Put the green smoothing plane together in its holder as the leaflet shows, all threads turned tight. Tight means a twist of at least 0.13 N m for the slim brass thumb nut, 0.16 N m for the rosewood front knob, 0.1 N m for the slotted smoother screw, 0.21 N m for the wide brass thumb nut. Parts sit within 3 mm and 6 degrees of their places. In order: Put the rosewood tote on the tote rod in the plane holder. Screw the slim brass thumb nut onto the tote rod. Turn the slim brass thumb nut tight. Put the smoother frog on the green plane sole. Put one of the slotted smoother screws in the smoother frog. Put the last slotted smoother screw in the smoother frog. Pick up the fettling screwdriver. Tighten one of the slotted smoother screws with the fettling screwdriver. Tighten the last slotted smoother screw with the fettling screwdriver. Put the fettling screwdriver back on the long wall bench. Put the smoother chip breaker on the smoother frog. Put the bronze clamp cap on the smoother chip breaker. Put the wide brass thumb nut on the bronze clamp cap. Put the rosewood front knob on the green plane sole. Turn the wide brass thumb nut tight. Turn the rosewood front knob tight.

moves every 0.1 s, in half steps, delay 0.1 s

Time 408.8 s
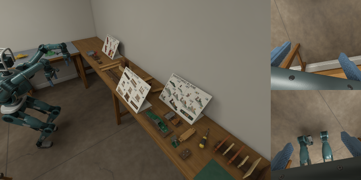C540 R303690504501600500516500401110e266649441 L297694607501600500482500598110e226656626

hold
R500498500 L500498500
R500490500e500490500 L500490500e500490500
R500478500e500478500 L500478500e500478500
R500468500e500466500 L500468500e500466500
R500460500e500460500 L500460500e500460500
R500452500e499456502 L500452500e501456498
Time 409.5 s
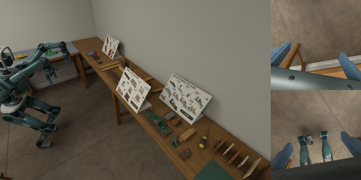C540 R303685504501600500516500401110e266645441 L297690607501600500482500598110e226651625

R500448500e499456502 L500448500e501456498
R500452500e499456502 L500454500e500456500
R500456500e500458500 L500456500e500458500
R500458500e500458500 L500458500e500458500
R500458500e500458500 L500458500e500458500
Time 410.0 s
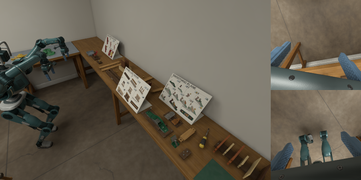C540 R303672504501600500516500401110e266632441 L297677607501600500482500598110e226639625

R500460500e500458500 L500460500e500458500
R500460500e500460500 L500460500e500458500
R500458500e500460500 L500458500e500460500
R500460500e500460500 L500460500e500460500
R500462500e500460500 L500460500e500460500
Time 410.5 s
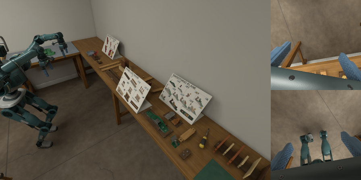C540 R303661504501600500516500401110e266621441 L297665607501600500482500598110e226628625

R500464500e500460500 L500462500e500460500
R500462500e500460500 L500462500e500460500
R500458500e500460500 L500460500e500460500
R500460500e500460500 L500460500e500460500
R500462500e500460500 L500462500e500462500
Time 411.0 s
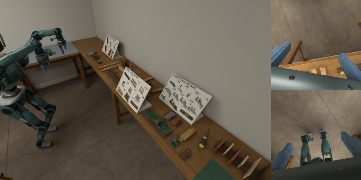C540 R303650504501600500516500401110e266610441 L297654607501600500482500598110e226617625

R500462500e500462500 L500462500e500462500
R500460500e500462500 L500462500e500462500
R500464500e501462498 L500464500e500462500
R500470500e501464496 L500470500e499464504
R500480500e501472496 L500480500e499472504
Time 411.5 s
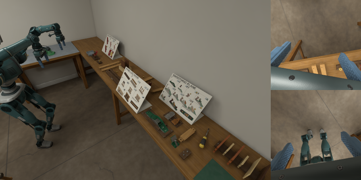C540 R303639504501600500516500401110e266599441 L297644607501600500482500598110e226606625

Re501486498
hold
hold
hold
hold
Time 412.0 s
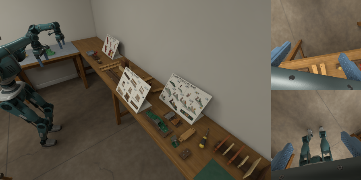C540 R303637504501600500516500401110e266596441 L297641607501600500482500598110e226602626

L500498500 B501500500
B505501502
B511503505
B518505507
B525506509
B531507512
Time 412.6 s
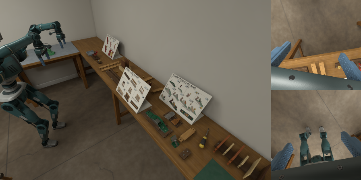C540 R307637508501600500518500402110e271596444 L299641610501600500481500598110e228602628

B537509515
B542511517
B547512518
B552513520
B556514522
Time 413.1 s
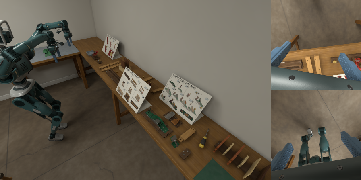C540 R327637524501600500523500403110e295596458 L314641626501600500475500597110e241602639

B560515524
B563516525
B565517525
B567518526
B569518527
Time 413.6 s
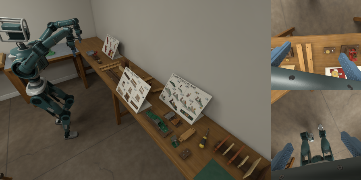C540 R356637551501600500532500405110e331596483 L334641652501600500467500594110e261602659

B569518527
B569518527
B569518527
B567518527
B565517526
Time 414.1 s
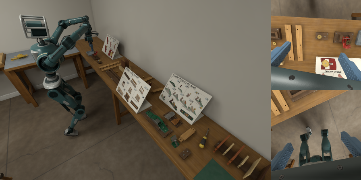C540 R387637586501600500542500409110e368596515 L354641684501600500457500590110e281602683

B563516525
B560516523
B556515522
B552513520
B548512519
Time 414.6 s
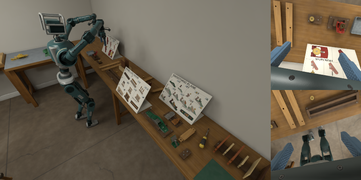C540 R413637623501600500551500414110e404596553 L370641717501600500448500586110e298602710

B542511517
B537509515
B531507512
B525506509
B518505507
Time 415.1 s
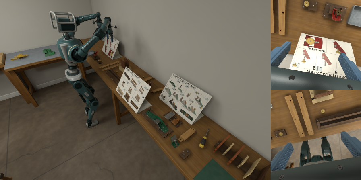C540 R425637643501600500555500417110e417596570 L377641735501600500444500583110e305602722

B512503505
hold
hold
hold
hold
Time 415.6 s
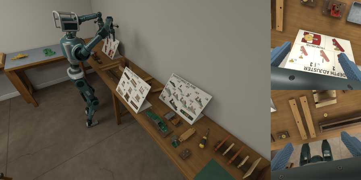C540 R428637649501600500556500417110e422596576 L379641740501600500442500582110e307602726

hold
hold
hold
R515520493500526500460
R531540485500556500460
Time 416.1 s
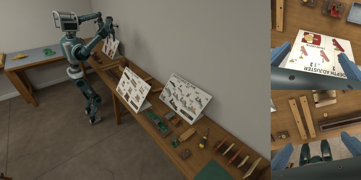C540 R428637649501600500556500417110e422596576 L379641740501600500443500582110e307602726

R543554479500574500460
R549560477500582500461e511510476
R549562475500586500500e508510477
R549562475500586500500e509512480
R549562475500586500500e510514484
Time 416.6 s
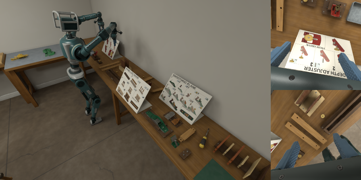C540 R439651644501600500492500400072e425599570 L379641740501600500443500582110e307602726

R549562477500586500500e509514486
R549562477500586500500e518528485
R549562477500586500500e522538485
R549564475500586500500e522542485
R549562475501586498500e520540486
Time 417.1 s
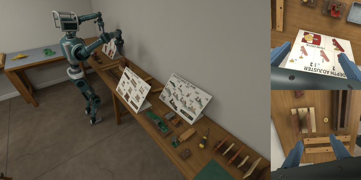C540 R454670636500600500417500445060e430608566 L379641740501600500442500582110e307602726

R549562477501588498500e521544488
R549562477500588500500
R549562477500586500500e517542495
R550562478500586500500e514542497
R549564477500586500500e513542498
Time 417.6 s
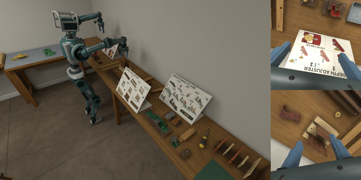C540 R466686630500600500401500516060e434617564 L379641740501600500443500582110e307602726

R549564477500586500500e513544500
R549562477500586500500e509540503
R549562475500586500500
R549562477500586500500
R549562477500586500500e508546513
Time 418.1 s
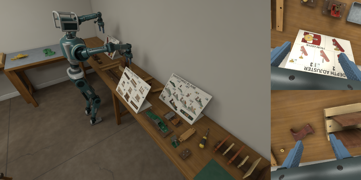C540 R479703623499600500445500583060e437628565 L379641740501600500442500582110e307602726

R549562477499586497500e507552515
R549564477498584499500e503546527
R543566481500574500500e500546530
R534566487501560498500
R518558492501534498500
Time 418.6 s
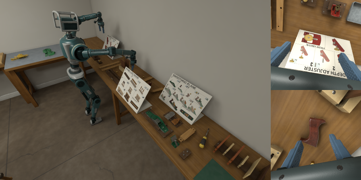C540 R492721617499600500520500598060e439641572 L379641740501600500442500582110e307602726

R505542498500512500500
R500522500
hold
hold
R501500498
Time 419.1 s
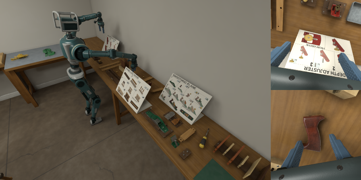C540 R494731616499600500536500593060e438648575 L379641740501600500442500582110e307603726

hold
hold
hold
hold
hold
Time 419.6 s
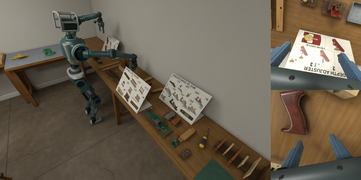C540 R494731616500600500535500594060e438648575 L379641740501600500442500582110e307603726

R477500498500498500500
R453498494500496500500
R435496492500496500500e503470437
R429496491500496500500e499476438
R441498494500496500500e497482454
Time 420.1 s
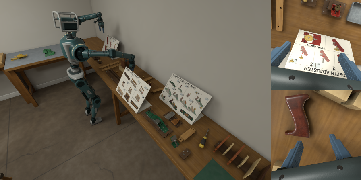C540 R486730615500600500533500594060e439643567 L379641740501600500443500582110e307602726

R459498496
R480500497
hold
hold
hold
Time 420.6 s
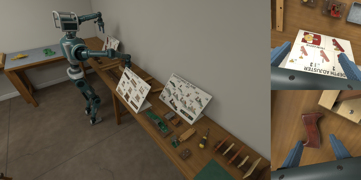C540 R476730614500600500532500595060e438641560 L379641740501600500442500582110e307602726

R483508500500496500500
R471520498
R477534498502498501500
R490542499
R498540499
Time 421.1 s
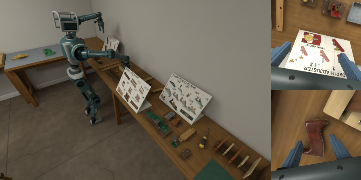C540 R472735614500600501530499596060e438642559 L379641740501600500442500582110e307602726

R499530502
R499516502
hold
hold
R500500500500500500460
R500500500500500500460
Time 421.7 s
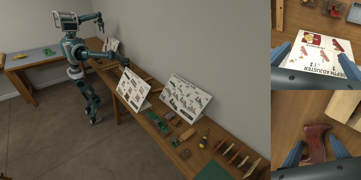C540 R472741614500600501530499596060e438646560 L379641740501600500442500582110e307602726

R500500500500500500460
R500500500500500500460
R500500500500500500460
hold
hold
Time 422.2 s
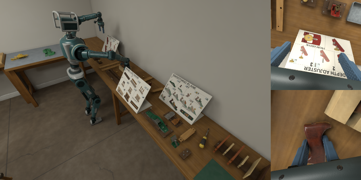C540 R472741614500600501530499596031e438646560 L379641740501600500442500582110e307602726

hold
R500466500 L506512477494476498460
R500430500 L511524453487448493460
R501414498 L514530437482432491460
R499416497497500501500 L515532429479424494460e482500502
R500418500 L517536428475422498460e485498501
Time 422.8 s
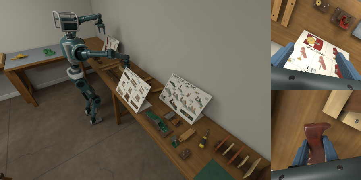C540 R472729614500600501529499596031e438639556 L381645731506600493420509559092e305604727

R500420500 L518536426473420499468e487500502
R500418500 L518536426470420502500e489502502
R500418500 L516534427469422504500e491502501
R500418500 L517534428468424508500e494506504
R497422501 L517534428467424509500e499516510
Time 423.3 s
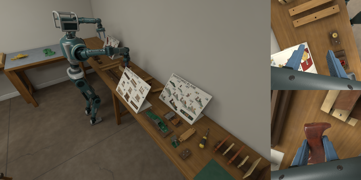C540 R472706614500600500530500596031e436630552 L386655711517595475402514485051e302603727

R485440507503502503500 L517534428464424512500e502514507
R466462518508508507500 L516534427460426516500e504504501
R436484530515516512500 L518532426460428517500e509510505
R410500542521522518500 L518532426459430519500e513514507
R398506548524524523500 L516534427458432523500
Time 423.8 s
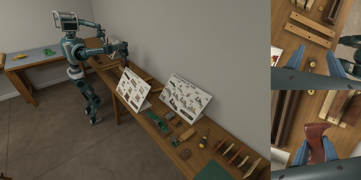C540 R464692618495600507536495593031e434625548 L391664691528587459436486425051e303606729

R394506551524524523500 L517534428455434524500
R393506551523524525500e497508484 L517534428454436528500
R393506549522522527500e498506489 L515532429453438530500
R395506550522522527500 L515532429451440531500
R395504550520522528500 L516532431452446532500
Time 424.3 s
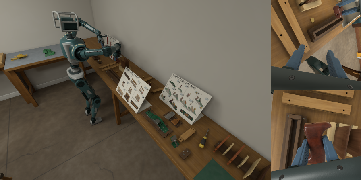C540 R436694631479593531557486581031e433627543 L395674670538575445497442419051e310606728

R398504548519522530500 L513524445460458528500
R405504545518520528500 L510518461472470520500
R426502535513514522500 L505510480484484509500
R451500525509510516500
R474500512
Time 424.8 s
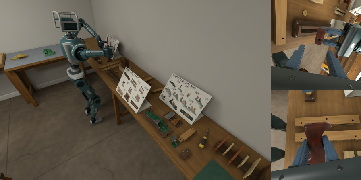C540 R410695644465579550574490567031e434631545 L398680658544564437536423447051e318609727

L500498500500500500500
hold
hold
L509518486499498497494
L521534471
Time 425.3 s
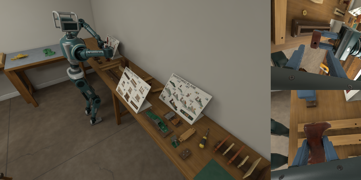C540 R407695645463577552575491565031e435631545 L398680658544564437537423447051e318609727

L528540463499498497500
R500500500502500501500 L531538462
L525534466
L518528473
L512516485
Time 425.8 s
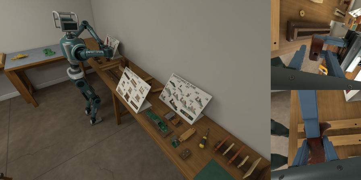C540 R407695645463576553575491565031e435632545 L405689649546563437536422449045e332614723

hold
hold
hold
L500500500500500500460
L500500500500500500460
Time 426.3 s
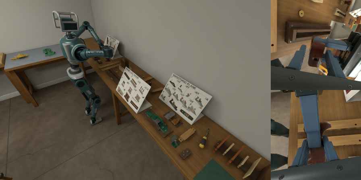C540 R407695645463576553575491565031e435632545 L407691647546563437536422449045e334615722

L500500500500500500460
L500500500500500500467
hold
hold
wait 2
R499502502500500500519
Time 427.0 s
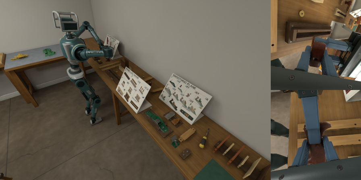C540 R407695645464576553575491565031e434632545 L407692647546563437536422449024e335615722

hold
hold
hold
R505488491
R516468478
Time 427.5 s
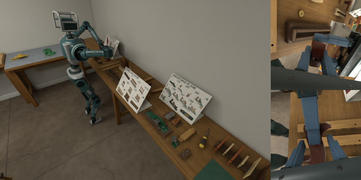C540 R407695645464576553575491565050e435632545 L407691647546563437536422449024e335615722

R527448459498500499500
R534436440494500498500
R538444422484500490500 L488498510502494511500
R541460404469500480500 L470494530506480530500
R541474391459502473500e470476459 L452490544511466546500
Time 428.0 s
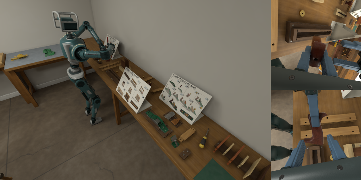C540 R414682632467581549576492565050e429630531 L406691648545565438540424449024e334613721

R540478387456502469500 L437486558515456559500
R538482395459502473500 L435484562518452557500
R531486413464502476500 L444486554517454548500e471424432
R528486427469502480500 L450490550517458540500e472458465
R525488437472502484500 L446488555522454540500e469470478
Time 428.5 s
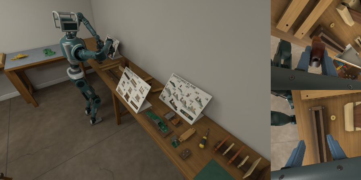C540 R424676604489598517576497565050e422627521 L391688662529588462585458467024e327586703

R522490444478502486500 L437484563527444544500e466470477
R514492460485500488500 L431480569534436542500e468472476
R507496481 L428478572540432538500e472476477
R501500496496500499500 L428476572542432532500e478480479
L428476570544434526500e483486481
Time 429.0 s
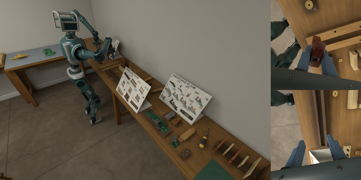C540 R429673592500600501576499564050e419627518 L374683679504600496599496513024e318578697

L440476559541442521500e492492487
L454482545533458514500e496496492
L473488528523474508500e499498496
L487494512e501500498
Le502500501
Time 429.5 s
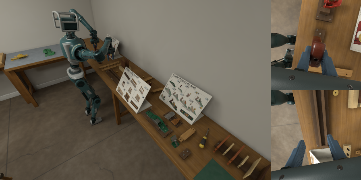C540 R429674592500600500577500564050e420627519 L359678693483595525583500556024e315576694

hold
L500500500500500500500
hold
B499498500
B499495500
L501500498 B498493500
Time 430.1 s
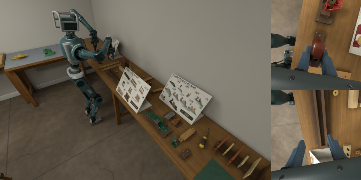C540 R429674592500600500577500564050e420627518 L359678693482595526582500557024e315575694

B498491500
B497489500
B497487500
B496485500
B496482500
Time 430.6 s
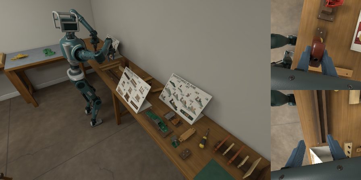C540 R431674587500600500577500564050e422627513 L361678688483595526582500557024e317576689

B495480500
B495479499
B494477499
B494475500
B493473500
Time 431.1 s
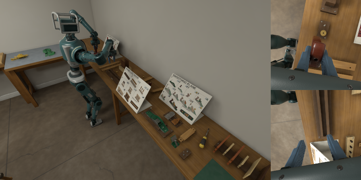C540 R435674576500600500577500564050e425627503 L365678677483595526582500557024e321576678

B493471500
B493470500
B492469500
B492467499
B492466499
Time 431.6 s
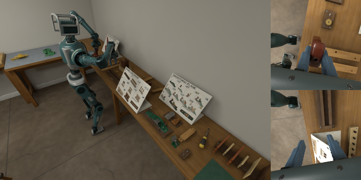C540 R441674561500600500577500564050e431627487 L371678661483595526582500557024e327576663

B491465500
B491464500
B491463500
B491462500
B490461499
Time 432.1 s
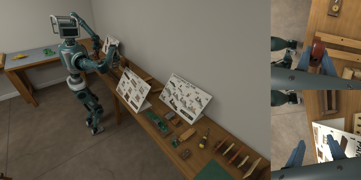C540 R448674542500600500577500564050e438627468 L378678643483595526582500557024e334576644

B490461499
B490461500
B491460500
B491460500
B490460499
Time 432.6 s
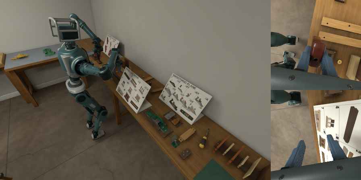C540 R455674521500600500577500564050e446627447 L386678622483595526582500557024e342576623

B490460499
B490460500
B490461500
B491461500
B491462499
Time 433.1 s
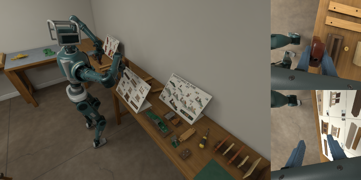C540 R464674499500600500577500564050e454627426 L395678600483595526583500556024e350576602

B491463499
B491464500
B491464500
B491465500
B492467500
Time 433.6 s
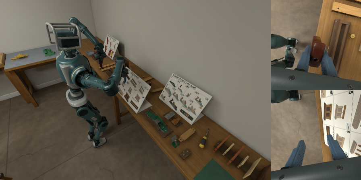C540 R471674479500600500577500564050e461627406 L402678581483595526583500556024e358576582

B492468500
B493470499
B493471499
B493473500
B494474500
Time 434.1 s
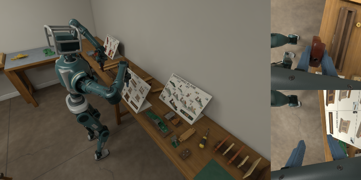C540 R477674462500600500577500564050e467627389 L409678564483595526583500556024e364576566

B494476500
B495478500
B495480500
B496482500
B496484500
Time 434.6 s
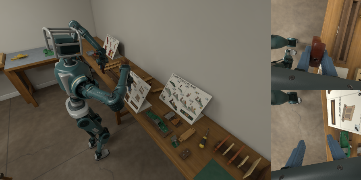C540 R482674450500600500577500564050e472627377 L413678551483595526583500556024e369576553

B496487500
B497489499
B498490499
B498492500
B499495501
